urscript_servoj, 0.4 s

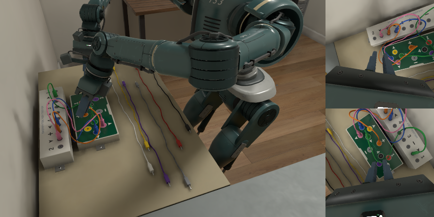R joints 95 42 -100 104 -91 55 -7, 503 -92 131, 24 38 -89, 92 -38 9, 18. L joints 103 33 -107 101 -108 67 42, 552 121 155, 47 -2 -88, -47 -85 -23, 18. Torso joints 367. Base. Camera 540 736 634, -27 -72 -64, -94 35 -1
servoj([1.6500, 0.7338, -1.7539, 1.8112, -1.5800, 0.9682, -0.1191]) # right
rq_move(214) # right
servoj([1.7991, 0.5828, -1.8731, 1.7676, -1.8857, 1.1708, 0.7329]) # left
rq_move(214) # left
set_torso([0.367])
set_base([0.000, 0.000, 0.0000])

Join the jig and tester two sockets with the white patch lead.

servoj([1.7627, 0.6825, -1.7861, 1.8043, -1.5224, 1.2384, -0.1703]) # right
servoj([1.8755, 0.5884, -1.8780, 1.7614, -1.6807, 1.3581, 0.4296]) # left
